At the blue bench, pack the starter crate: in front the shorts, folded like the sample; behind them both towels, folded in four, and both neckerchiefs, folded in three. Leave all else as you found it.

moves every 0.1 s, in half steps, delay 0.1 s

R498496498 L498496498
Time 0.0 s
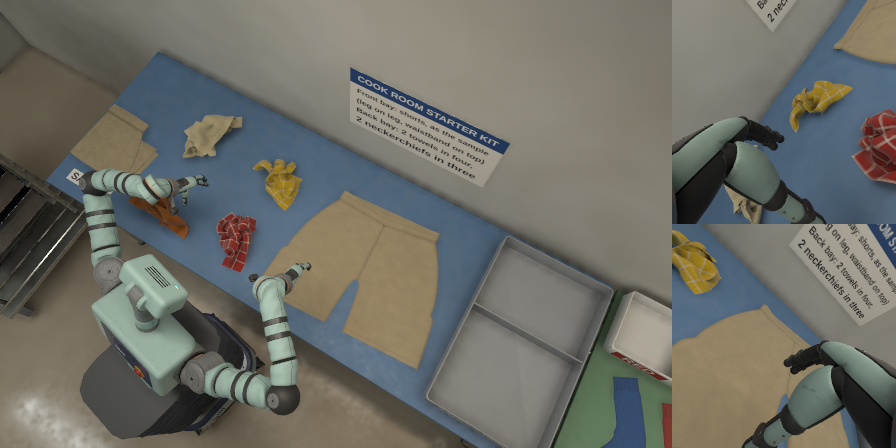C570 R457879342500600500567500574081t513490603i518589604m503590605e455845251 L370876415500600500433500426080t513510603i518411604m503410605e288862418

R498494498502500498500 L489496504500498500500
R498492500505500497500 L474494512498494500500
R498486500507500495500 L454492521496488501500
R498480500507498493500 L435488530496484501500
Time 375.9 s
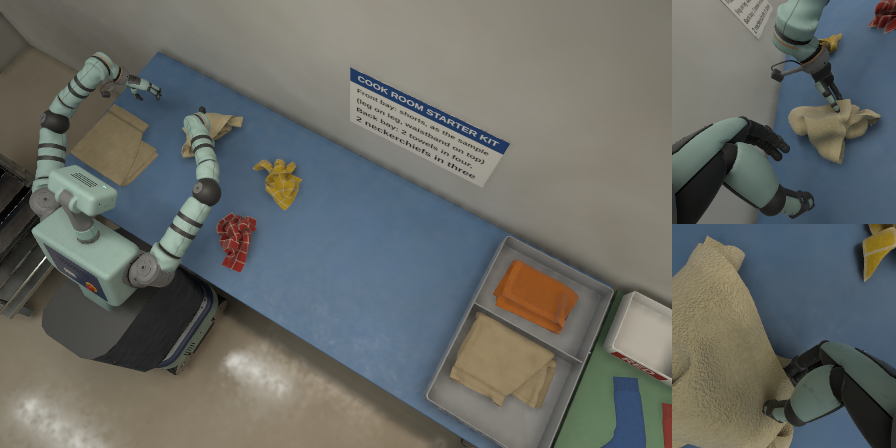C570 R356916486437571531564570469012t513527605i518551606m503552605e384858407 L317877512500600500400500492049t513492604i517430605m503430605e238869482

Rt500506500i500493500m500495500
Rt500506500i500493500m500495500
Rt500506500i500493499m500495500
Rt500507499i500492498m500495500
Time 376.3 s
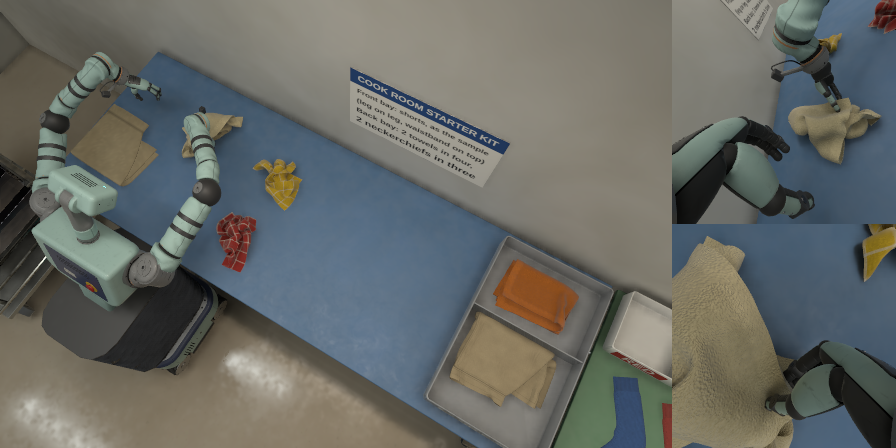C570 R356916486437571531564570469003t513530605i518546606m503547605e384858407 L317877512500600500400500492049t513492604i517430605m503430605e238869482

Rt500509499m500494500
Rt500505499i500496499m500494500
Rt500507498i499496499
Rt502521493i498487495m501494496
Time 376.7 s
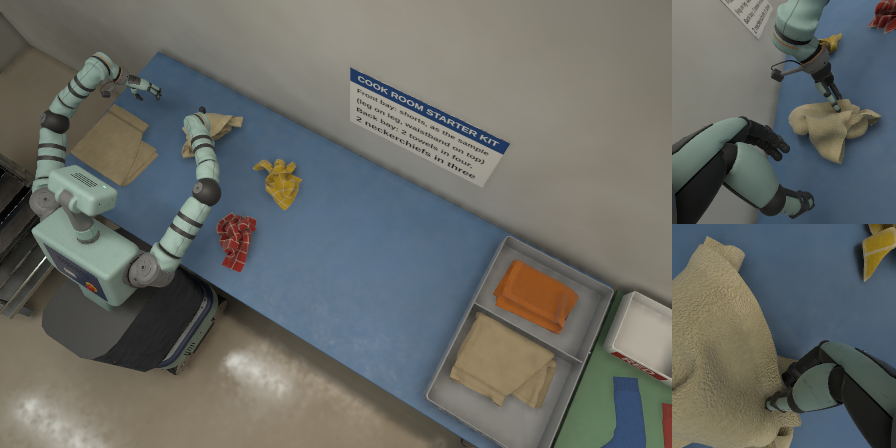C570 R356916486437571531564570469000t512530606i518544606m503542607e384858407 L317877512500600500400500492049t513492604i517430605m503430605e238869482

Rt504534485i497479490m501491494
Rt506543476i496473484m501487491
Ri495475485
Rt507541477
R498498498
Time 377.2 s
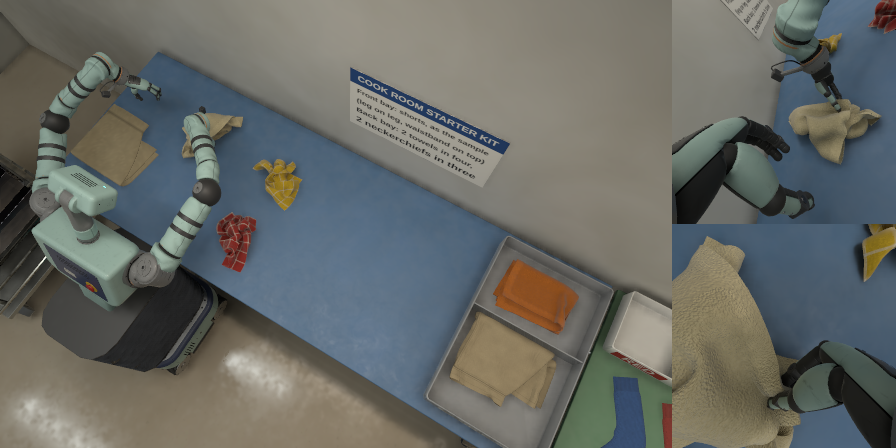C570 R356916486437571531564570469000t511533606i518540605m504543606e384858407 L317877512500600500400500492049t513492604i517430605m503430605e238869482

hold
hold
R500498498
R498500498
hold
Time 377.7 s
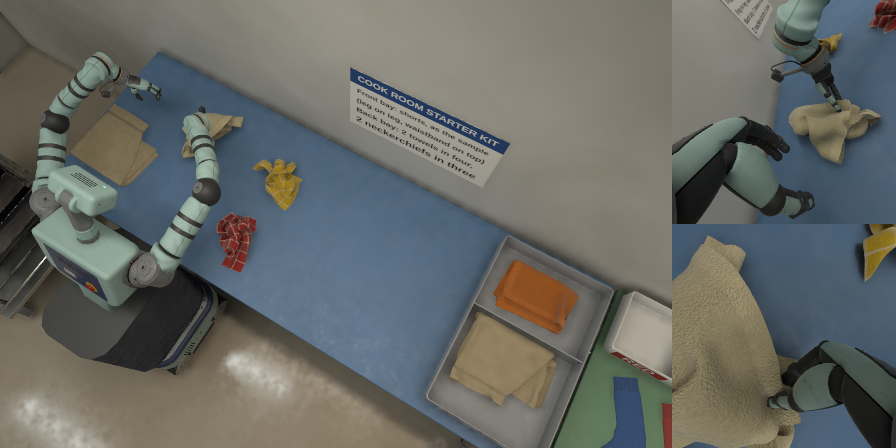C570 R356916487437571531564570469000t511534606i519541605m504544606e384859407 L317877512500600500400500492049t513492604i517430605m503430605e238869482

hold
hold
R498498498
hold
R498498498
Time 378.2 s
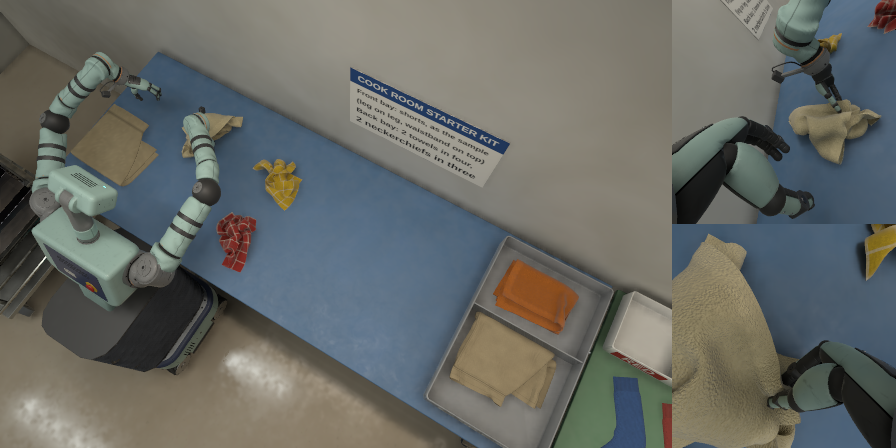C570 R356917487437571531564570469000t511534606i519541605m504544606e384859408 L317877512500600500400500492049t513492604i517430605m503430605e238869482

hold
hold
R501492496498498498500
R501484494499496494500
R499476492497494491500
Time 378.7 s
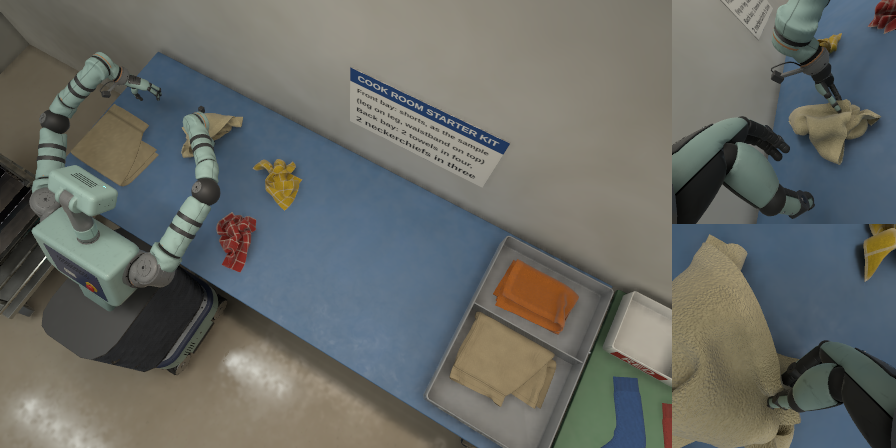C570 R356915487438573529566569470000t511534606i519541605m504544606e383858408 L317877512500600500400500492049t513492604i517430605m503430605e238869482

R500470488494494487500
R500470488494492487500
R500468490494492487500
R500468488494492485500
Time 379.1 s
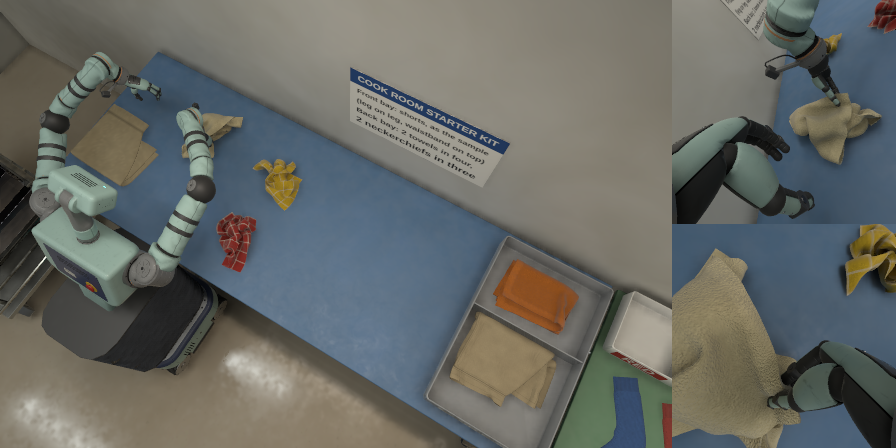C570 R356910485443579523573562470000t511534606i519541605m504544606e381854408 L316877512500600500400500492049t513492604i517430605m503430605e238869482

R500470488496492487500
R500476490496494489500
R501482492497496491500
R501488494499498496500
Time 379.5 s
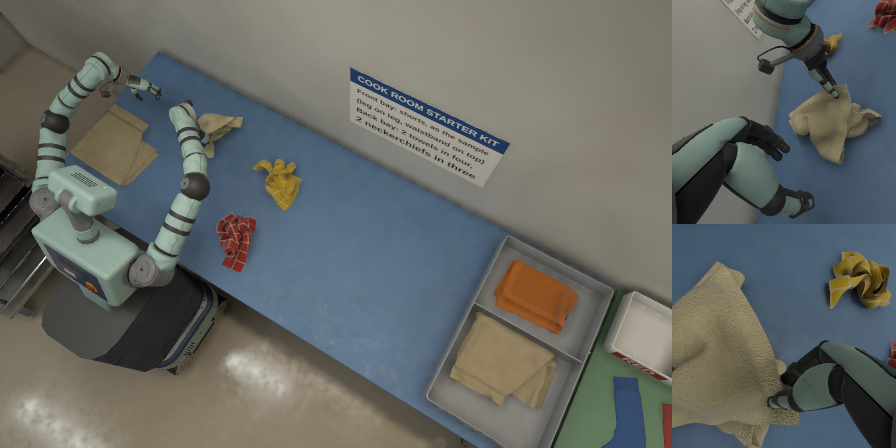C570 R356905483450585518580553472000t511534606i519541605m504544606e377850408 L316877512500600500400500492049t513492604i517430605m503430605e238869482

hold
hold
R500490490501496496500 L503496494
R499480480499490494500 L505496495
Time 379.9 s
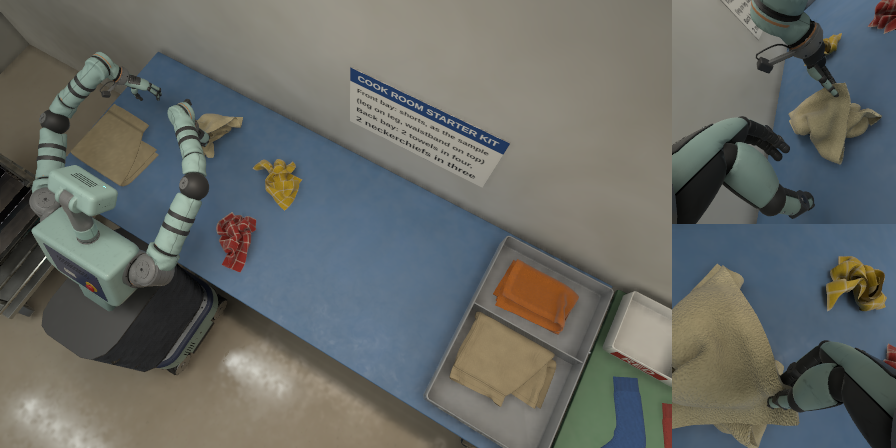C570 R356904483450585517581552473000t511534606i519541605m504544606e377849408 L317877512500600500400500492049t513492604i517430605m503430605e238869482

R499472467498486490500 L509498493
R498466459496484485500 L511498492
R501464458497482483500 L514498490
R501464456497480483500 L514498490
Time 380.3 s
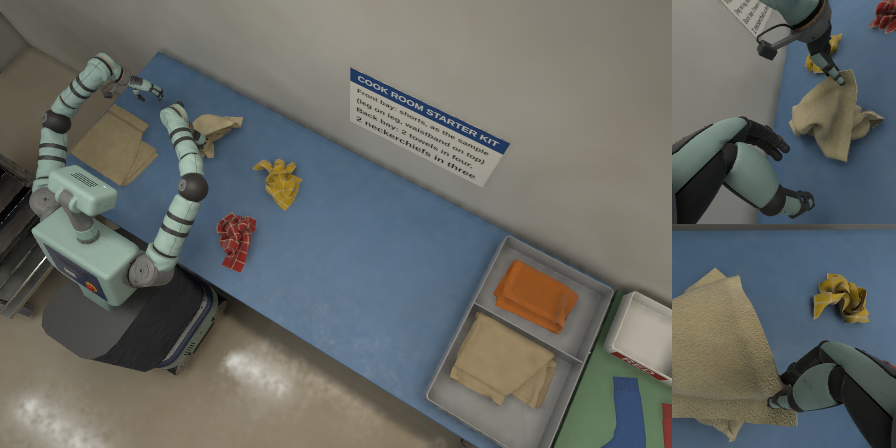C570 R356898474459590510589543483000t511534606i519541605m504544606e378842403 L319877511500600500400500492049t513492604i517430605m503430605e240869482

R499464455497482483500 L516500490
R499466455497482483500 L516500490
R501470454496482485500 L516500490
R501470454496482485500 L516500490
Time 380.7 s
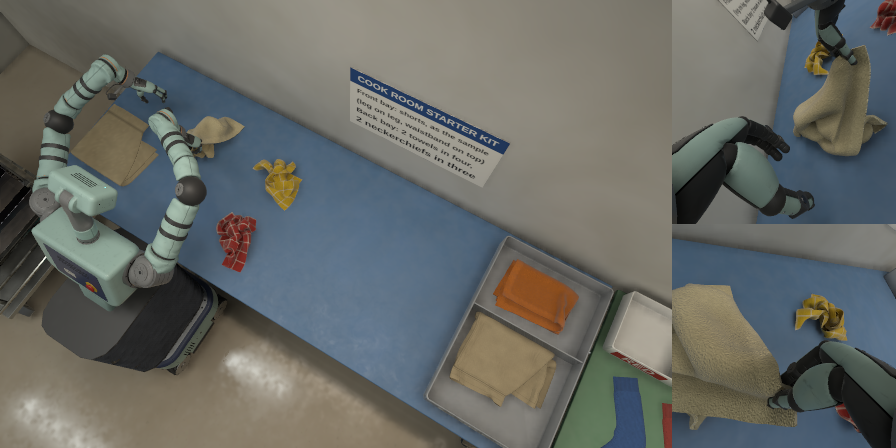C570 R356892466468595503595532494000t511534606i519540605m504544606e379836399 L322878510500600500400500492049t513492604i517430605m503430605e241869482

R501472454498482486500 L518500489
R502474452500482486500 L520502489
R504474450502482488500 L520502487
R504474450502482488500 L520502487
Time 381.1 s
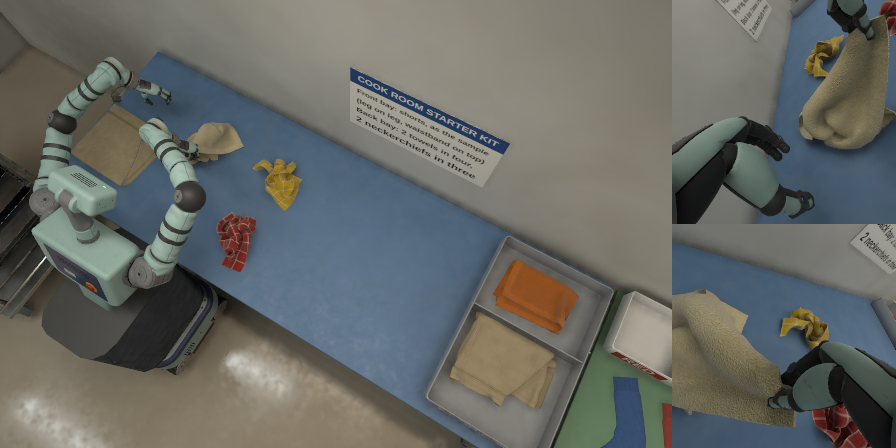C570 R357887456479598500597521507000t511534606i519540605m504544606e381830391 L326879508500600500400500492049t513492604i517430605m503430605e244869482

R502476450500482488500 L522504487
R502478450500482488500 L522504487
R504478450500482488500 L523506485
R504480450502484488500 L523506485
